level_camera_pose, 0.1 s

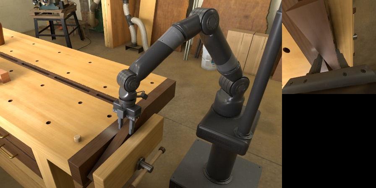R -62 634 703, -7 99 -9, 82 0 -57, 45. Camera 1585, 0 55 84, 100 0 0
R485658426493599491582500443045

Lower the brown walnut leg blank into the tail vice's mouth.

R485659426494600492582501443057
